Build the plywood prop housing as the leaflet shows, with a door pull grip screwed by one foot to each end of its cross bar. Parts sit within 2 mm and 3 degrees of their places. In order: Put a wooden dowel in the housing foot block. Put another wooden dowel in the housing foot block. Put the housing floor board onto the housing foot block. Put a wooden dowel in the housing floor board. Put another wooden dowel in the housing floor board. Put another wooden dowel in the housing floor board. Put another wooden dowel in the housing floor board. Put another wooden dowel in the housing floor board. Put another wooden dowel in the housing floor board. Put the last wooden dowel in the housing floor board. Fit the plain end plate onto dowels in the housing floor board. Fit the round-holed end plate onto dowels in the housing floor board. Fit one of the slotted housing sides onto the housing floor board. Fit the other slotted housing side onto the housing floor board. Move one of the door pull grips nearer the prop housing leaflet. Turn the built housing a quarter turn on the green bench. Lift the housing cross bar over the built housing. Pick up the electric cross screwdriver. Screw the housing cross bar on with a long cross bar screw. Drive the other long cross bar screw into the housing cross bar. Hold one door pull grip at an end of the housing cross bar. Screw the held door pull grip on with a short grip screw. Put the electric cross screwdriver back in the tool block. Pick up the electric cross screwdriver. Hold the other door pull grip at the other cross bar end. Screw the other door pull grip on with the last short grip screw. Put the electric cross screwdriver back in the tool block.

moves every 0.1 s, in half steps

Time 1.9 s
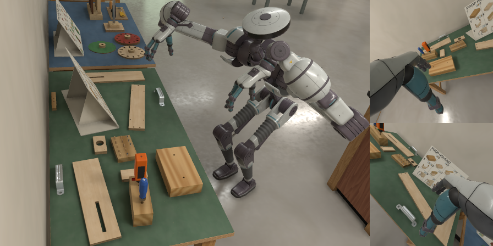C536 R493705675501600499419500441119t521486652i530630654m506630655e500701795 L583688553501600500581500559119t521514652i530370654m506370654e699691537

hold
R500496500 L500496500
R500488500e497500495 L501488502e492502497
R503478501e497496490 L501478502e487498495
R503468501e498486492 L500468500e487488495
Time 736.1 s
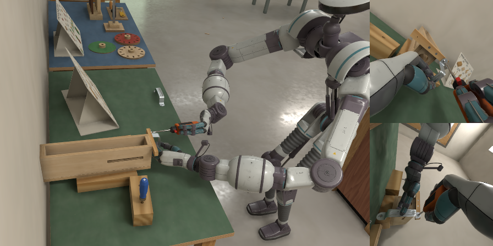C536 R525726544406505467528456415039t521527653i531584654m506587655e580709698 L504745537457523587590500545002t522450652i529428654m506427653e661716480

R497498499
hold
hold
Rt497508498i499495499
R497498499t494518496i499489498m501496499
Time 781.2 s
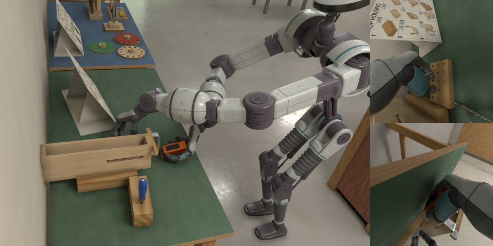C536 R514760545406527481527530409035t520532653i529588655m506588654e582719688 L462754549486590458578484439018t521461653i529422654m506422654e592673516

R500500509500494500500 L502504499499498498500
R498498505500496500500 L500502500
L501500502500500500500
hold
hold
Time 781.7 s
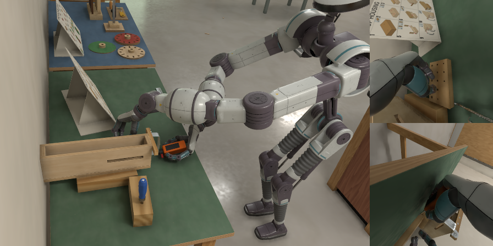C536 R514761546406527478530530409035t520532653i529588655m506588654e582717690 L462755549487590458578484440018t521461653i529422654m506422654e591673517

hold
L500502500
L500504500
L500506500
L500506500
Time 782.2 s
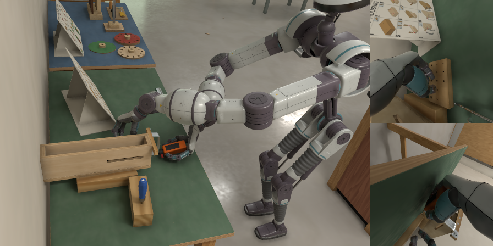C536 R514761546406527478530530409035t520532653i529588655m506588654e582717690 L462756549487590458578484440018t521461653i529422654m506422654e591673517

L501506502
Rt504537486 L501504502
L500504500e497494504
L500506500e497496504
L500508500i501500501
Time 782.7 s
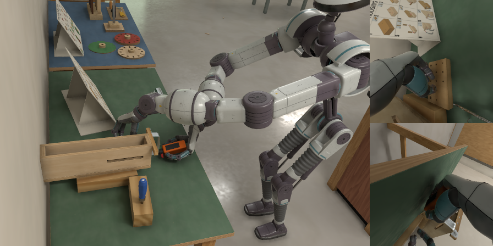C536 R514760546406527478530530409035t521532653i529588655m506588654e582717690 L462757549487590458578484440018t521461653i529423654m506422654e591673518

L500510500
L500500500
hold
Li501498501
hold
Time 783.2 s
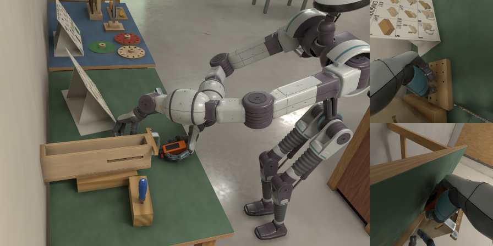C536 R514761546406527478530530409035t521532653i529588655m506588654e582717690 L462757550487590458578484440017t521461653i530424655m506422654e591673518

L502502499i500497501
hold
L502504499i500497500
R499498498 L502506499
L502508499
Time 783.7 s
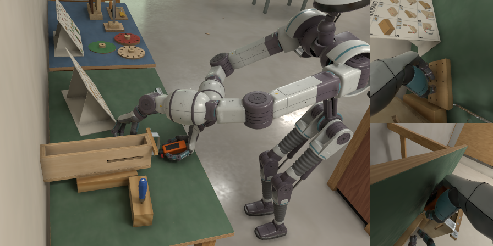C536 R514760546406527478530530409035t521532653i529588655m506588654e582717690 L462757550486590458578484440018t521461653i530424654m506422654e591673518

R499498498
R497500499 Li500497501
hold
R497500499
R495500498
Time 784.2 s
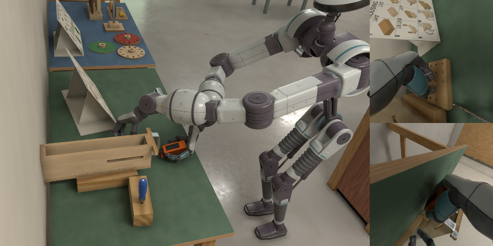C536 R514760546406527478530530409035t521532653i529588655m506588654e582717690 L462757550486590459578484440018t521461653i529423654m506422654e591673518

Li501497501
Li501497501
Li501497501
hold
hold
